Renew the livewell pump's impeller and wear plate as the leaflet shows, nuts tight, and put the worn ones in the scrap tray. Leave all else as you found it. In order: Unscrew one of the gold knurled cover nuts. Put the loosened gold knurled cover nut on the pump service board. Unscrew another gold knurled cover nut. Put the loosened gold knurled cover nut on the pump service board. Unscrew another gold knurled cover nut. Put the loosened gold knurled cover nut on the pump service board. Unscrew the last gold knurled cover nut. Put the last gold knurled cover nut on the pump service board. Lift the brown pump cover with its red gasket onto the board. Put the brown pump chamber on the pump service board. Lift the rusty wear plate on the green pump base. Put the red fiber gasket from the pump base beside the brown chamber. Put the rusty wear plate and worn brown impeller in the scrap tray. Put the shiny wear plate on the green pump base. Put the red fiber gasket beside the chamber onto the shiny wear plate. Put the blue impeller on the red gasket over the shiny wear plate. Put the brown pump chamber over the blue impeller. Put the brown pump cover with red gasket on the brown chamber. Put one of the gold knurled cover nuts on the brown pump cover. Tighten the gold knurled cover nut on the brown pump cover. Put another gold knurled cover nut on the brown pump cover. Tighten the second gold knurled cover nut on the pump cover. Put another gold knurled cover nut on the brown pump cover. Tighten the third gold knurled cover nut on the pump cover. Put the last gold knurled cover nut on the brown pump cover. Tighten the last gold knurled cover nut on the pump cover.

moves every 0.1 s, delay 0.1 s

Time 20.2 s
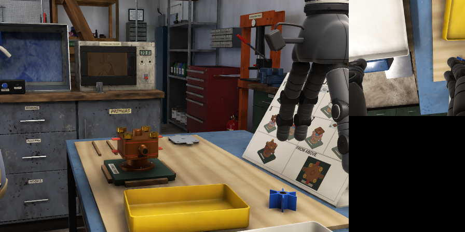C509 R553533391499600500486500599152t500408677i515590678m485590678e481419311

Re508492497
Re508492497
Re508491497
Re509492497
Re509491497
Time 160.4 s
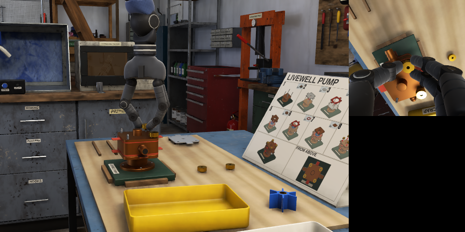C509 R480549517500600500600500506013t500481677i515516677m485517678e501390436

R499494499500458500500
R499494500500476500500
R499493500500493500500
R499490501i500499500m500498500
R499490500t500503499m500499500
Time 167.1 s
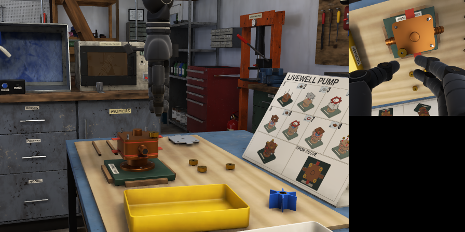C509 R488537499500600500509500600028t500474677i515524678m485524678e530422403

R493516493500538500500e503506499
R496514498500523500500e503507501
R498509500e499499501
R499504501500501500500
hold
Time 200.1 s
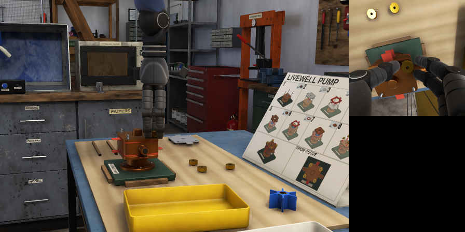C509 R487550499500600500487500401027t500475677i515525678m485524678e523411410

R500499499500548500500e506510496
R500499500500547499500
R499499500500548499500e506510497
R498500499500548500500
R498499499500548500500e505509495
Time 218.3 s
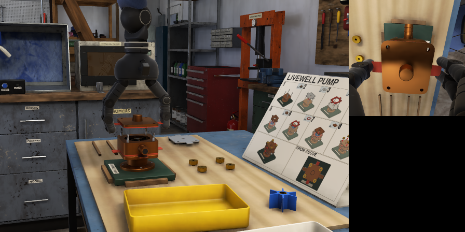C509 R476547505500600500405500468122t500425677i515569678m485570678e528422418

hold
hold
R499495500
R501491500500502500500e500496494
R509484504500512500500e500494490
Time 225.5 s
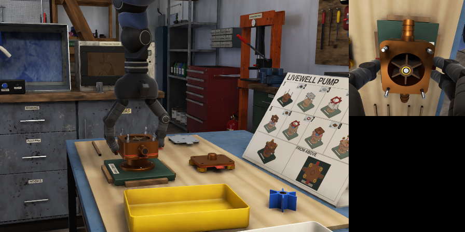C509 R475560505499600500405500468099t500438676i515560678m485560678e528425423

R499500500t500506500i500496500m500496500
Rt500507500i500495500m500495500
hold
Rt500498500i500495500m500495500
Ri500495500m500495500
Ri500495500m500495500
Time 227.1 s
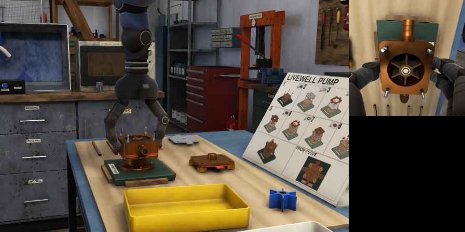C509 R476560505499600500405499468083t500445676i515551678m485551678e528425422

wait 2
R499499500
R499498500
hold
R499497500
R499496500
hold
R499495501500499499500
R499494501
Rt500538491i500470494m500469494
Rm500470495
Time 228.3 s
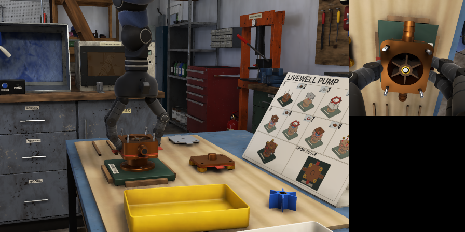C509 R475558504499600500406499466078t500447676i515548678m485547677e527424422

hold
hold
R499502501
R499502501
R499501501
R499501501
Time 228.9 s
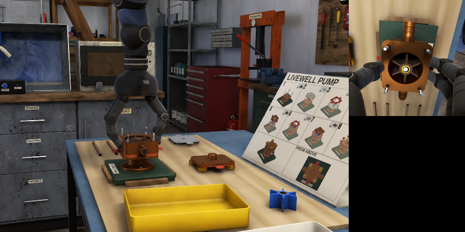C509 R476558504500600500406500466078t500447676i515548677m485547677e527423422

R499500501
R499500501
R499499501
hold
hold
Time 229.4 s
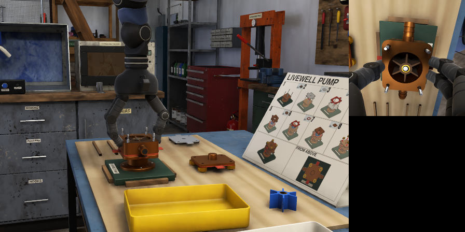C509 R476557505500600499406500466078t500447676i515548677m485547678e527423422

hold
R499499501
R499498501
R498498501
R498497501
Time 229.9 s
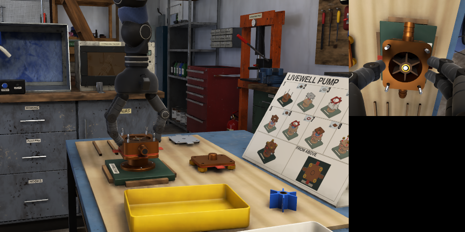C509 R476556505500600499406499467078t500447676i515548677m485547678e527422421

hold
Rt500535492i500470495m500470495
R500505501t500520494i500477495m500477495
Rt500514497i500482498m500482497
Rt500512497i500484497m500485497
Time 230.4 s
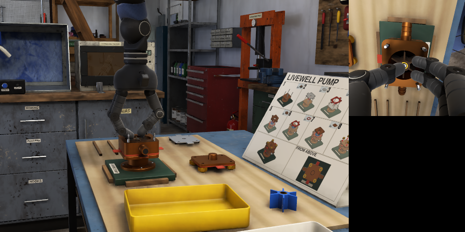C509 R476554505499600500406499467000t500491666i515512671m485512671e527422421

R497497500500499500500t500510498i500488498m500488498
Rt500510497i500488497m500489497
Rt500512496i500488496m500488496
R499499500t500485509i500511506m500511506
Rt500489508i500507506m500507506
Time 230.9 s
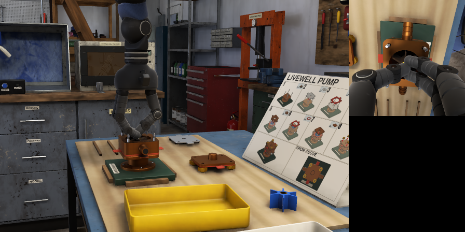C509 R475554505499600500406499466000t500495669i515504673m485505673e527421421

Rt500491507i500505505m500505505
Rt500488504i500511502m500513503
R500499501500502499500t500478503i500520501m500524502
R501496502500503499500t500466502i500532500m500530501
R500494501500502500500t500462499i500539498m500537499
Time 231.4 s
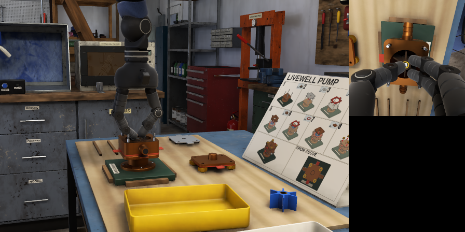C509 R476553505500600500405500468024t500475677i515521678m485522678e526420420

R499492500t500472499i500541497m500539497
R499493500t500480500i500526500m500527500
R499495501i500510501m500512501
Rt500496501i500499502m500501502
Rt500499500m500497501
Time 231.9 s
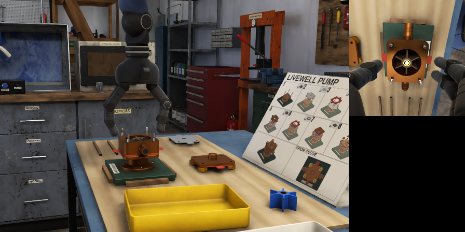C509 R476550505500600500405500469102t500438677i515563677m485563678e526419419

hold
hold
R498499500
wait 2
R498514500
R498527500
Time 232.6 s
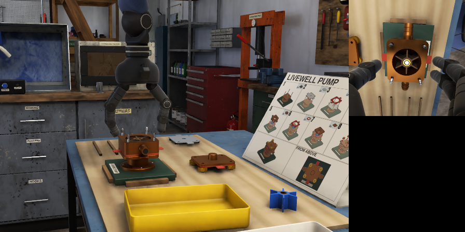C509 R476550505500600500405500469100t500438676i515560678m485561678e527421420

R499524501e505516508
R499512501
R498503500
R498502499
hold
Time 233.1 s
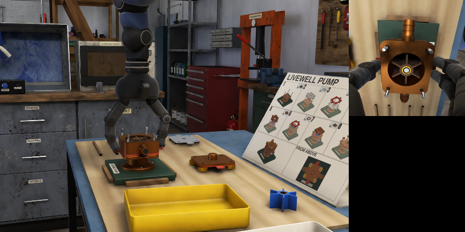C509 R476560505500600500405500469100t500438676i515560678m485561678e528425423

hold
Rt500503500i500496500m500496500
Rt500511500i500488500m500488500
hold
Rt500498500i500500501m500501500
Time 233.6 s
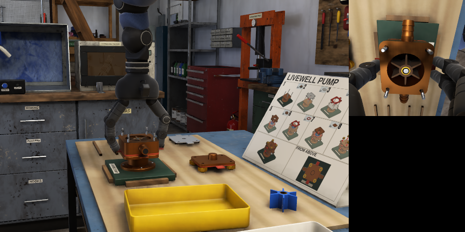C509 R476560505499600500405499469090t500443677i515555678m485555678e528425422

Rt500502500i500499500m500500501
R499500500t500513500i500492500m500493500
Rt500524498i500484499m500483499
Ri500484499m500482499
Rt500527495i500478497m500479497
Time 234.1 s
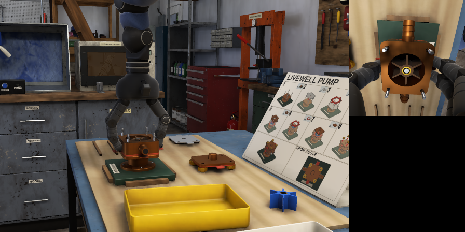C509 R476560505499600500405499469084t500446677i515552678m485552678e528425422

Rt500527496
Ri500478497
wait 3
R499499500
R499498500
hold
hold
R499497500
R499496500
hold
R499495500t500527495i500478497m500479497
R499497502t500524496i500481498m500482499
R499498502t500522497i500483499m500484499
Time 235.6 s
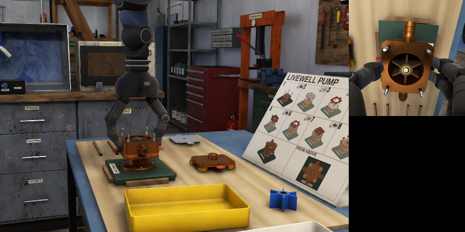C509 R476558505500600500406500467079t500447677i515549677m485549677e527424422

Rt500520497i500485499m500486499
Rt500519498i500486499m500487499
R499501501t500518498
hold
Rt500520497m500486499
Ri500485499
hold
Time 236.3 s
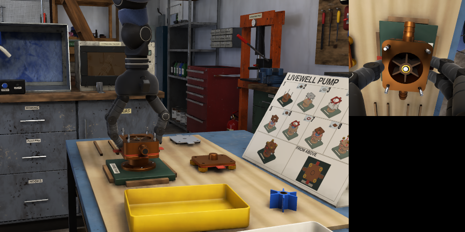C509 R476557505500600500405500468080t500447676i515549678m485549677e527424422

hold
Rt500519498i500486499m500487499
hold
Rt500518498i500487499
Rt500519498
Rt500520498i500486499
Rm500487499
hold
Rt500521497i500486499m500486499
Ri500485499
hold
Ri500486499
Rt500520498m500487499
Ri500487499m500488499
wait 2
Rt500521497m500487499
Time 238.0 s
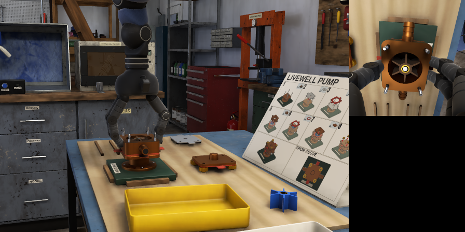C509 R476557505501600499405500468080t500446676i515548677m485548677e527423423

Rt500522497i500486498
Rt500514499i500493500m500494500
Rt500503500i500500501m500500501
Rt500497500i500505500m500505500
R498503500501503501500t500495500i500507500m500507500
R498503500t500497500
R499503501500502500500t500501500
R500502501
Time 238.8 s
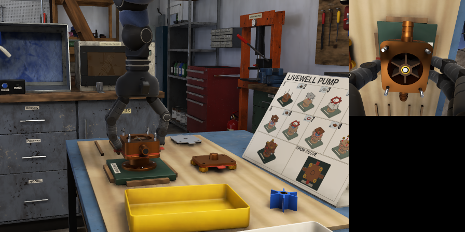C509 R476559505500600500404500471093t500440676i515556678m485556678e528425423

R499502501t500501500
R499502501
R500502501
R500502501
hold
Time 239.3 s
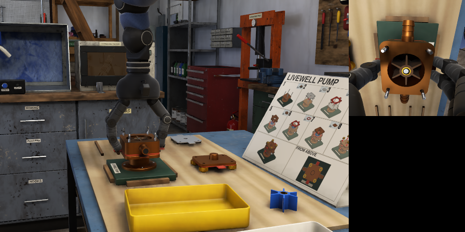C509 R477560506500600500404500472093t500441676i515557678m485557678e528426423

Rm500500501
hold
Ri500499501
R498501500t500494500i500505501m500506501
R498499500t500486500i500516500m500516500
R498498500i500519500m500519500
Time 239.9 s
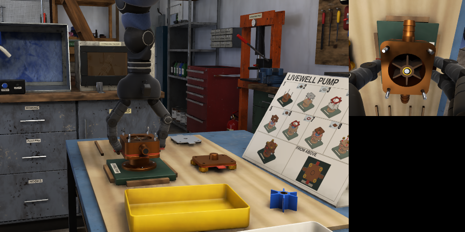C509 R477560506499600500404499472098t500438677i515559678m485559678e528426422

R499498500i500514499m500517499
R501498501t500497500i500502499m500503499
R503498502i500497500m500497500
R504499502m500495500
R504499502
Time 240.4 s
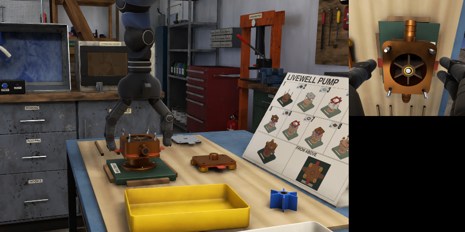C509 R478559506500600500404500472123t500427677i515573678m485574678e528426422

R503499502
R501499501
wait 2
Ri500499500m500498500
Rt500503500i500495500m500495500
Rm500495500
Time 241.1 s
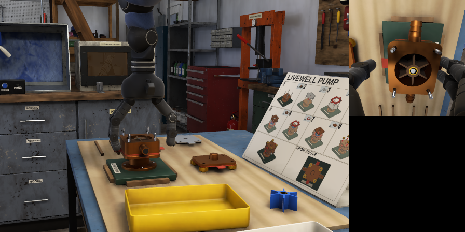C509 R480559506500600500404500472122t500427677i515572678m485571678e528426422

Rt500504500i500495500m500494500
Rt500503500i500495500m500494500
Rt500503500i500495500m500494500
Rt500503500i500495500m500494500
Rt500503500i500495500m500494500
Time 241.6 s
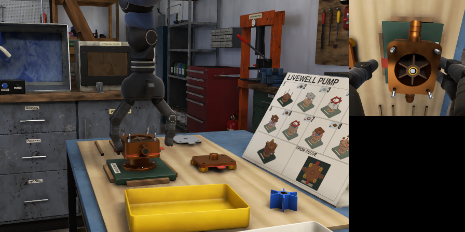C509 R479559506500600500404500472110t500432676i515565678m485564678e528426422

Rt500504500i500495500m500494500
Rt500504500i500494500m500493501
Rt500504500m500498501
Rt500503500i500494500
Rt500503500i500494500m500499500
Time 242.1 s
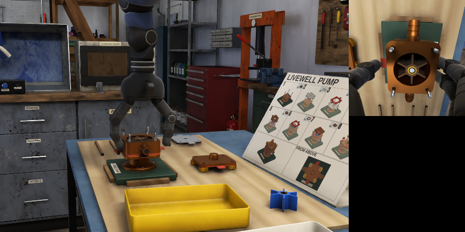C509 R479559506500600500404500472102t500438676i515561678m485563678e528426422

Rt500503500m500499500
Rt500503500i500494501
Ri500498501m500499500
Rt500502500
Rt500498500i500499500
Rt500500501i500496500m500497500
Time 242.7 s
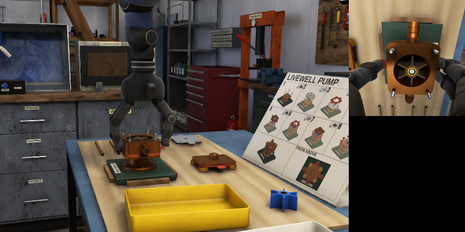C509 R480559506500600500404500471100t500441676i515562678m485564678e528426422

Rt500503501i500493501m500494501
Rt500503500i500495500
Ri500495500m500494500
Ri500499500m500495500
Ri500500501m500495500
Rm500494500
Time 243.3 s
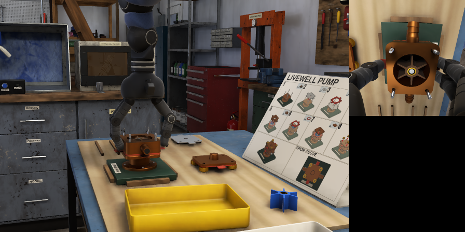C509 R479559506500600500404500471096t500444677i515562678m485562678e528426422

Rt500501500i500499500
Rt500498500i500498500m500498501
Rt500501500i500495500m500496501
Rt500505500i500493500m500492501
hold
Ri500494500
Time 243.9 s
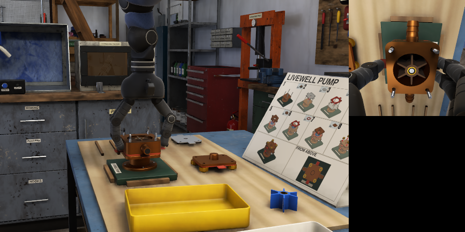C509 R479559506500600500404500472092t500446677i515561678m485561678e528426422

Rt500505500i500491500m500490500
Rt500505500m500490500
Rt500505499i500491500m500489499
Rt500505499i500490500m500488500
hold
Rt500505500i500489500m500488500
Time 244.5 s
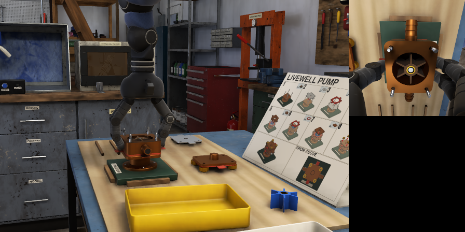C509 R479559507499600500404499472084t500452676i515558678m485558678e528426422

Rm500488500
hold
Rt500505500m500488500
hold
Rm500488500
hold
hold
Rm500488500
R501502500
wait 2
R501503500
Ri500490500
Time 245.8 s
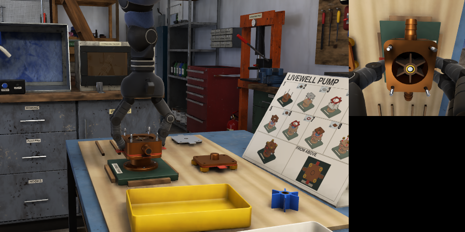C509 R479559507500600500404500472083t500452676i515557678m485557678e528426422

R500503500
hold
Rm500488500
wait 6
Rt500504499i500492500m500490500
R500501500500500500500t500498500i500497500m500496500
R499501500500498500500t500491500i500501500m500501500
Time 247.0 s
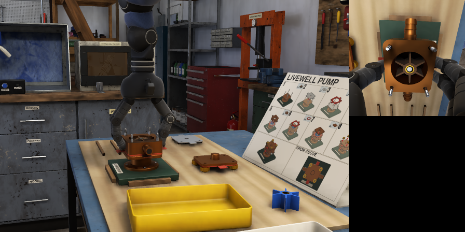C509 R479559507500600500404500471083t500450676i515556678m485556678e528426421

R498501500500496499500t500490501i500502501m500502501
R496500500500495499500
R495499500500495500500
R495499500500496500500e499498501
R496500500500497500500
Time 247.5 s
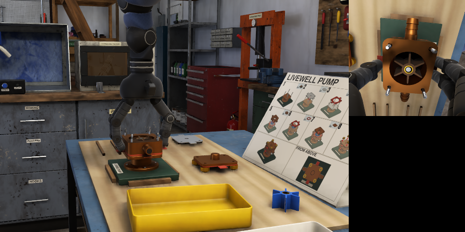C509 R478560506500600500407500464096t500440677i515558678m485558678e528425422

hold
hold
hold
Rt500505500i500496500m500496500
hold
R499499501
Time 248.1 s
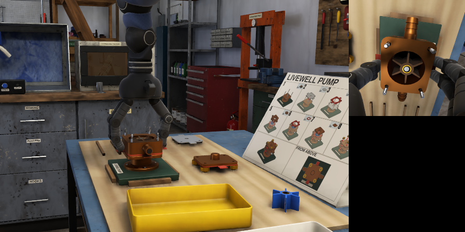C509 R478560506499600500408499462091t500442677i515556678m485556678e528425422

Rm500499500
Rt500514499i500491500m500491500
Rt500527496i500480498m500480498
Rt500534494i500475497m500476497
Rt500527496i500480498m500482498
Rt500524496m500483498
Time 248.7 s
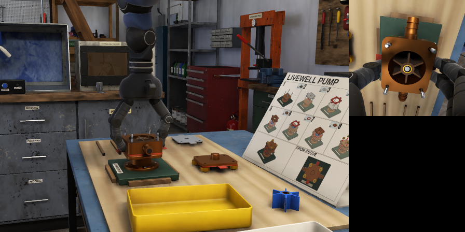C509 R478560507499600500408499462085t500445677i515554678m485552678e528425423

Rt500518498i500486499m500488499
Rt500511499i500490499m500493499
R498500500t500509500i500493500m500495500
R498501500t500507500i500494500m500496500
Rt500506500i500495500m500498500
R499502500t500505500i500496500
Rm500499500
R499502500500500499500i500496500
Rm500498500
hold
hold
Rt500514499i500489500m500491500
Rt500527496i500479498m500481498
Rt500539492i500469496m500471496
hold
R498502500t500539491i500468495m500471495
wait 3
R499501500
R499500500
R498499500
hold
R499498500
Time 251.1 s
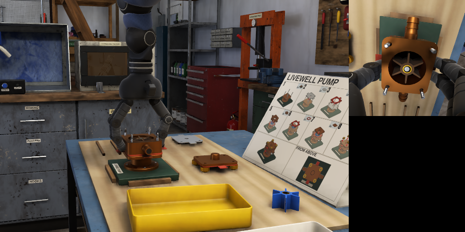C509 R478560507499600500407499462083t500447676i515554678m485552678e528425423

hold
R498497500
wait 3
R499496500
hold
R498495501
hold
R499495500
R499495500
hold
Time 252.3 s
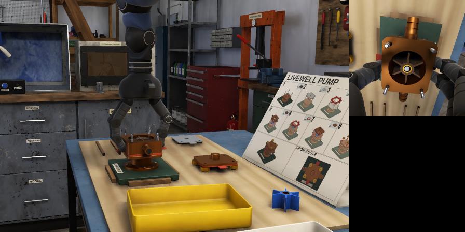C509 R478560506500600500407500462083t500447676i515554678m485552678e528425423

hold
R498495501
R498494500
R499494500
R499494500
R498494500
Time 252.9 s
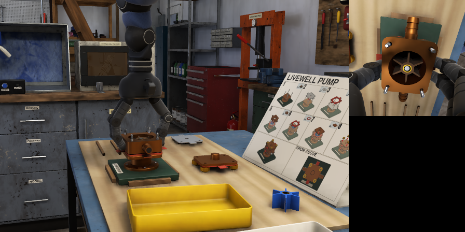C509 R478559507500600500407500462083t500447676i515554678m485552678e528425422

R498494501
hold
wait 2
R499495500
R499494500
R498493500
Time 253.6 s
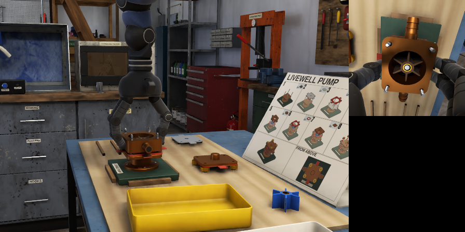C509 R478558507500600500408500462083t500447676i515554678m485552678e528424422

R498492500
R499492500
R499492501
R498492501
R498492500
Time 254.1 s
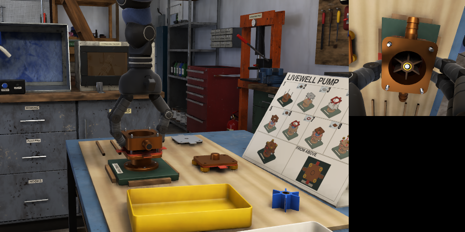C509 R478556507500600500408500462083t500447676i515554678m485552678e527423422

R498492500
R499489501
hold
hold
R498496500
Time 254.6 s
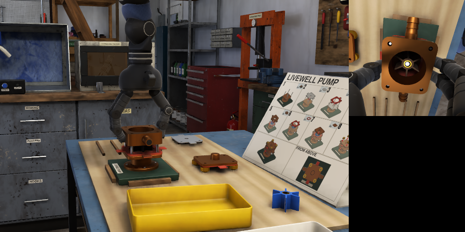C509 R478554507500600500408500462083t500447676i515554678m485552678e527422421

hold
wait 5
R498493500
R498491500
R498491500
R499491500
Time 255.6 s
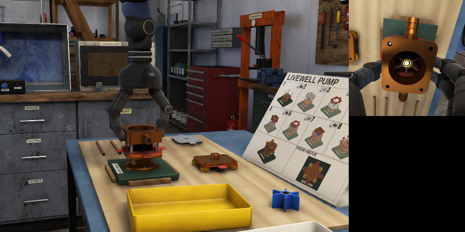C509 R478553506500600500407500462083t500447676i515554678m485552678e527421420

R499491500
R498490500
R498490500
R498489500e498495497
R499489500e498495497
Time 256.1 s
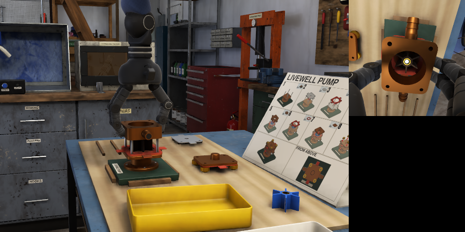C509 R478550506500600500407500462083t500447676i515554678m485552678e526419419

R499489500e498495496
R498489500e498496497
R498489501e499496496
R498488501e498496497
R499488500e498496496
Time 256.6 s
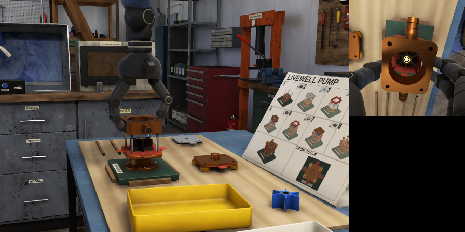C509 R478546506500600500408500462083t500447676i515554678m485552678e525416418

R499491500e499497497
Re500499498
hold
hold
R498493501
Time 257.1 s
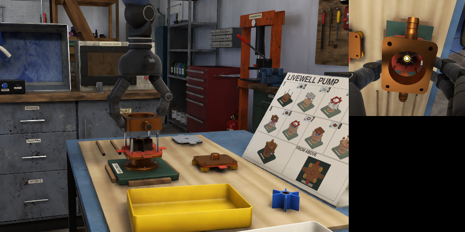C509 R478545506500600500408500462083t500447676i515554678m485552678e525416418

R497490502
R493487512
R487486524e492494521
R482489534e489496533
R480494538e489500537
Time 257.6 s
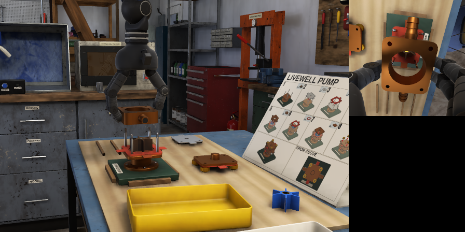C509 R473541515500600500408500462083t500447676i515554678m485552678e521413427

R480499538e489503538
R481501537e488505538
R481502537e487506538
R480504537e487508538
R480506538e486510538
